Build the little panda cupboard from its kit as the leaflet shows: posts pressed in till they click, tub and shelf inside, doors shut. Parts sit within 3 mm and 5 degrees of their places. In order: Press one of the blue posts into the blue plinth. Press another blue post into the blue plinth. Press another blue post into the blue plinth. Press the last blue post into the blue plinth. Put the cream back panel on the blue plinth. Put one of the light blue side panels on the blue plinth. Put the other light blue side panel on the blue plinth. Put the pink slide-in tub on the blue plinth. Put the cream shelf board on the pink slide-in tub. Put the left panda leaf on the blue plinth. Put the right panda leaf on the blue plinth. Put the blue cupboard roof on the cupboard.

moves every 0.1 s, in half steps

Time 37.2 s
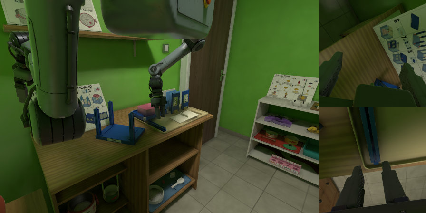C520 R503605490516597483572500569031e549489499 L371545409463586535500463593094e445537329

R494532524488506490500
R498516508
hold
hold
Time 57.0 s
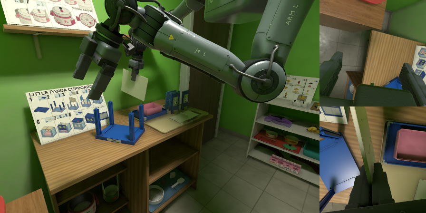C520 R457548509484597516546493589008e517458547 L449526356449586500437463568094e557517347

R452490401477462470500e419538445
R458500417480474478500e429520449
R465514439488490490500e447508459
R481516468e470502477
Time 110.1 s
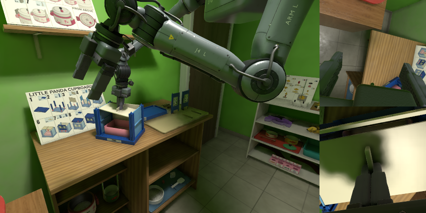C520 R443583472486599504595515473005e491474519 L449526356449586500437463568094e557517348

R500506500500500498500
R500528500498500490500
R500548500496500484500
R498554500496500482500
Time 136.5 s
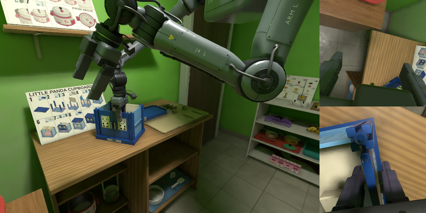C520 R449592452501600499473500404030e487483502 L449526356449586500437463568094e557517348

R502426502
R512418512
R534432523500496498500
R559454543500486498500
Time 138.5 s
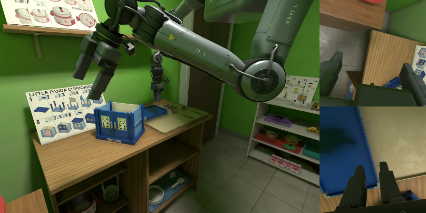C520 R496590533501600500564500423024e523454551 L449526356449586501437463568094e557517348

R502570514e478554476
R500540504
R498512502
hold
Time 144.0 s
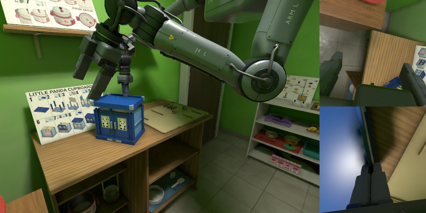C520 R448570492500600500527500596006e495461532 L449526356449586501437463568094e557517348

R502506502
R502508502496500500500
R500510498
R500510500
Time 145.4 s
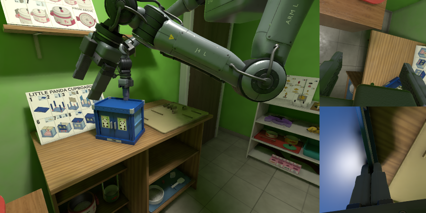C520 R448576492500600498527502596006e496463531 L449526356449586500437463568094e557517348

hold
hold
R500500500500500500514
hold
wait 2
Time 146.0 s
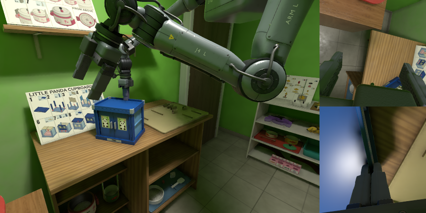C520 R448576492500600498527502596007e496463531 L449526356449586500437463568094e557517348

hold
hold
hold
hold
R500468498
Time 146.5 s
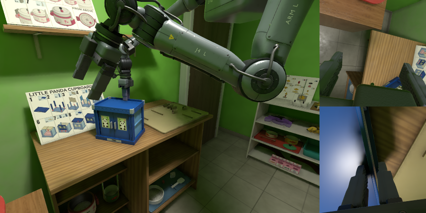C520 R449575492500600498527502596020e496463531 L449526356449586500437463568094e557517348

R498438490500498500500
R487432464500490500500
R479440430500480500500
R476448410500474500500
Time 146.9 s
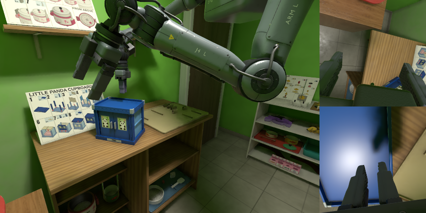C520 R445561481499600498517502599020e493459531 L449526356449586500437463568094e557517348

R474456408500472498520
R472462405500470498500
R472466401500470500500
R474472400500470500500e445486425
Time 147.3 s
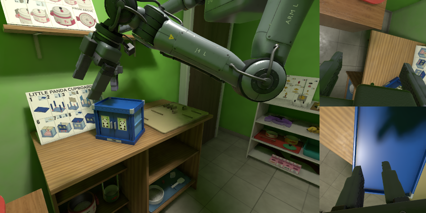C520 R440553463500600498497502600031e482459518 L449526356449586500437463568094e557517347

R474476402500472500500e445476419
R472488405500478500500e456488415
R476504414500482500500
R487506448
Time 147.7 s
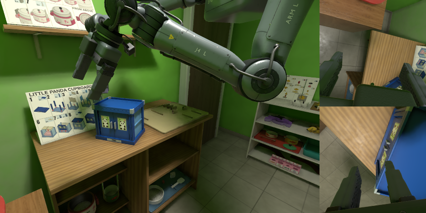C520 R434551440501600498478502597040e472457499 L449526356449586500437463568094e557517347

R496502484500498500500
hold
hold
hold
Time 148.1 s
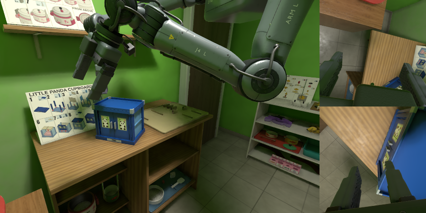C520 R434551440501600498477502597040e472457497 L449526356449586500437463568094e557517348

hold
hold
hold
hold
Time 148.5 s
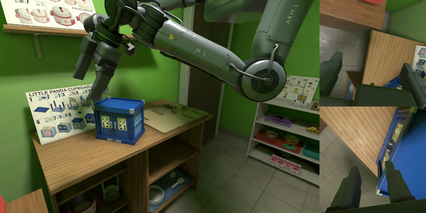C520 R434551440501600498478502597040e472457497 L449526356449586501437463568094e557517348

hold
hold
hold
hold
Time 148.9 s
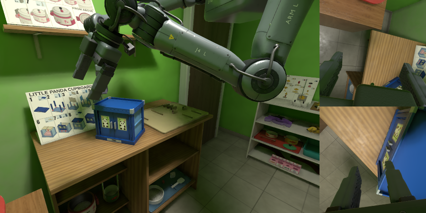C520 R434551440501600498478502597040e472457497 L449526356449586501437463568094e557517348

done
